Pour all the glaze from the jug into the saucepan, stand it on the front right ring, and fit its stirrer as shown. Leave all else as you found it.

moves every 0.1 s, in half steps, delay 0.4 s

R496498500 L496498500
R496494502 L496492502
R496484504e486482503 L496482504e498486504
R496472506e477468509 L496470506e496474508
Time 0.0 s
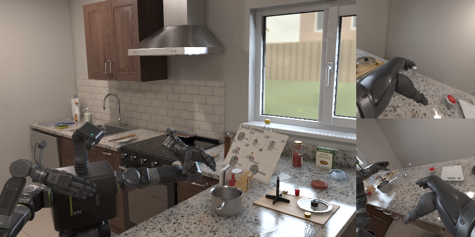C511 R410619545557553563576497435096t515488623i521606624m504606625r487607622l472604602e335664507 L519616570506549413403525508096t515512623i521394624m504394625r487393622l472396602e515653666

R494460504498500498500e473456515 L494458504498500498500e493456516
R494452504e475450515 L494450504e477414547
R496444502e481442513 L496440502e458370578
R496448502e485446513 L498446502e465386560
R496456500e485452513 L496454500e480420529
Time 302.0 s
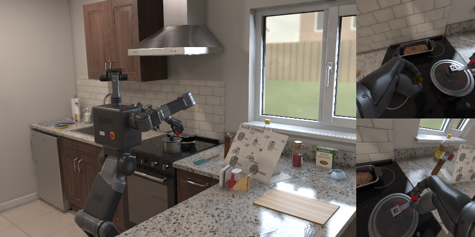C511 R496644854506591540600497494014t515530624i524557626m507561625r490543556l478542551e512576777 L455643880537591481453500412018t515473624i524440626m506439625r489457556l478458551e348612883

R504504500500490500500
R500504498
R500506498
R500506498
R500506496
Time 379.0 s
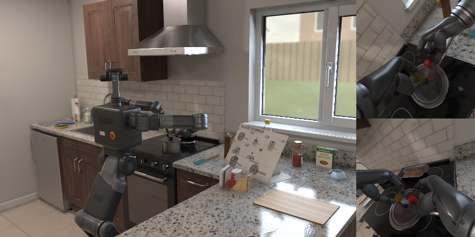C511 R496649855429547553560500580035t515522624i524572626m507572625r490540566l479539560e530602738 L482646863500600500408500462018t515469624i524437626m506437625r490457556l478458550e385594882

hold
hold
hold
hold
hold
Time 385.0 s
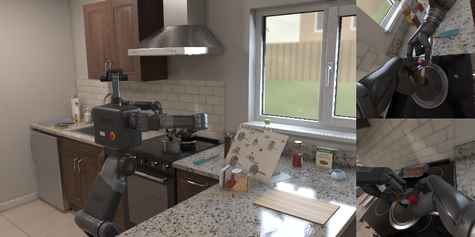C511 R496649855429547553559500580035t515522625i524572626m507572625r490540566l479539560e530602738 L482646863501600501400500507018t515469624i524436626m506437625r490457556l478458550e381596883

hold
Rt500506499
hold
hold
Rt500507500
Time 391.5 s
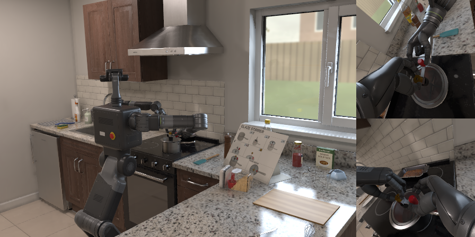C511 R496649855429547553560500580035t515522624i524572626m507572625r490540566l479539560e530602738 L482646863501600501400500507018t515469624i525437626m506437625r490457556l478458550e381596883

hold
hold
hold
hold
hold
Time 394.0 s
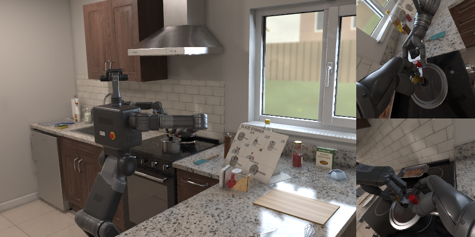C511 R496649855429547553560500580033t515524623i524572626m507572625r490540566l479539560e530602738 L482646863500600501404500528017t515469624i525439625m506435625r490457556l478458550e382598883

Rt500502500
Lt496489497i498507498m500508498
Rt500503500
hold
Rt500503500
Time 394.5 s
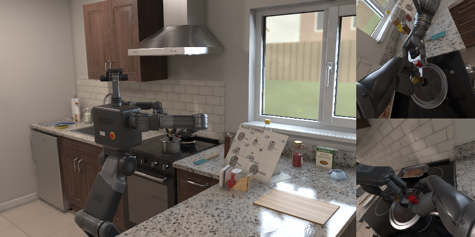C511 R496649855429547553560500580035t515522624i524572626m507572625r490540566l479539560e530602738 L482646863500600501404500528017t515469624i525439625m506435625r490457556l478458550e382598883

hold
hold
hold
hold
hold
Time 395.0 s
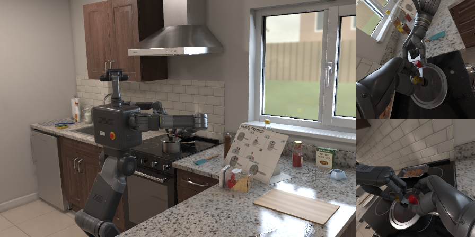C511 R496649855429547553560500580035t515522624i524572626m507572625r490540566l479539560e530602738 L482646863500600501404500528017t514470624i524440625m506436626r490457556l478458550e382598883

Rt499503500 Lt498487496i499506498
hold
hold
hold
hold
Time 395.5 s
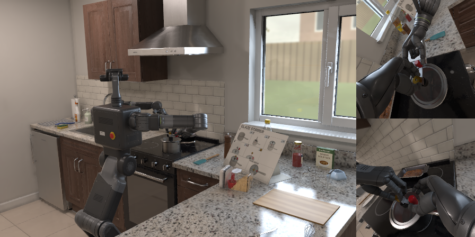C511 R496649855429547553560500580035t515522625i524572626m507572625r490540566l479539560e530602738 L482646863500600501404500528017t514470624i524440625m506436626r490457556l478458550e382598883

Rt499503499
hold
hold
hold
hold
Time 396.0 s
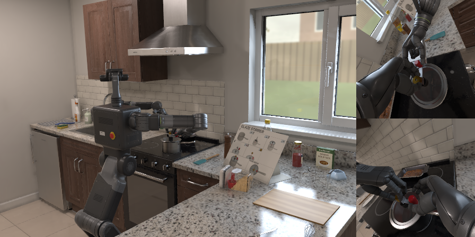C511 R496649855429547553560500580035t515522625i524572626m507572625r490540566l479539560e530602738 L482646863500600501404500528017t514470624i524440625m506436626r490457556l478458550e382598883

hold
hold
hold
hold
Li499505498m500508496
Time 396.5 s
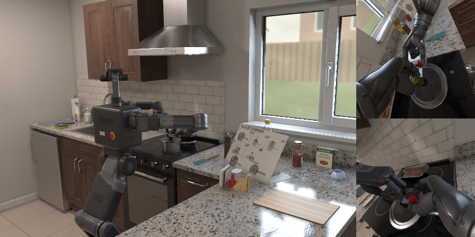C511 R496649855429547553560500580035t515522624i524572626m507572625r490540566l479539560e530602738 L482646863500600501404500528017t514470624i524440625m506436626r490457556l478458550e382598883

hold
hold
hold
hold
hold
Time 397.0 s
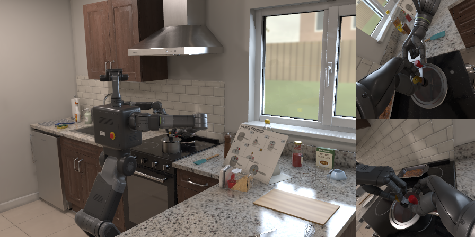C511 R496649855429547553560500580035t515522624i524572626m507572625r490540566l479539560e530602738 L482646863500600501404500528017t514470624i524440625m506436625r490457556l478458550e382598883

hold
Rt500502499
hold
hold
hold
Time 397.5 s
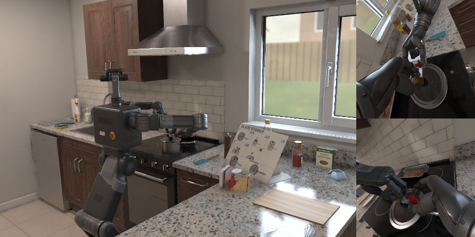C511 R496649855429547553560500580035t515522624i524572626m507572625r490540566l479539560e530602738 L482646863500600501404500528017t514470624i524440625m506436625r490457556l478458550e382598883

hold
hold
hold
hold
hold
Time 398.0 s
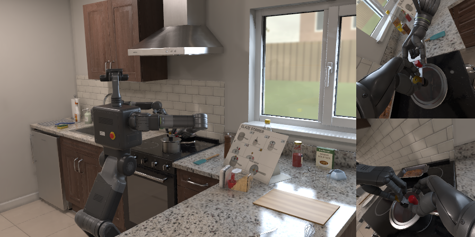C511 R496649855429547553560500580035t515522624i524572626m507572625r490540566l479539560e530602738 L482646863500600501404500528017t514470624i524440625m506436625r490457556l478458550e382598883

Lt499488497
hold
Rt499503500
hold
hold
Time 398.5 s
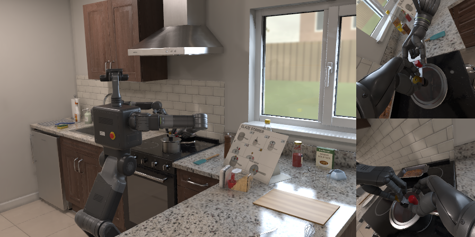C511 R496649855429547553560500580035t515522624i524572626m507572625r490540566l479539560e530602738 L482646863500600501404500528017t514470624i524440625m506436625r490457556l478458550e382598883

Rt500503500
hold
L498498498500504500500
L498498498500512500500
L498498498500518500500
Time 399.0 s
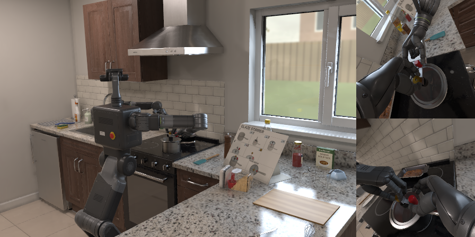C511 R496649855429547553560500580035t515522624i524572626m507572625r490540566l479539560e530602738 L482646863500600501404500528017t515470624i524440625m506436625r490457556l478458550e382598883

L498498498498522500500
L496498498498520500500
L496498498500512500500
hold
L498498498500502500500t496487496
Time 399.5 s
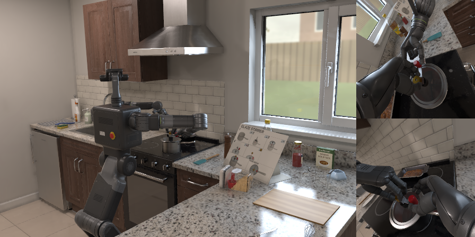C511 R496649855429547553560500580035t515522625i524572626m507572625r490540566l479539560e530602738 L482646863500600501407500536017t516470624i524440625m506436625r490457556l478458550e383599883

hold
hold
hold
hold
hold
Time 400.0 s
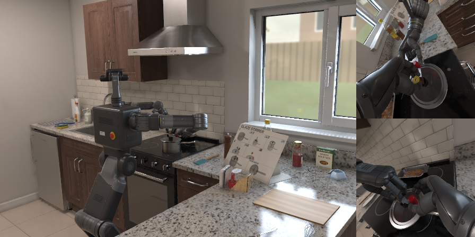C511 R496649855429547553560500580035t515522625i524572626m507572625r490540566l479539560e530602738 L482646863500600500410500543017t516470624i524440625m505436625r490457556l478458550e384600882

hold
hold
Lt495487496i499504499
hold
hold
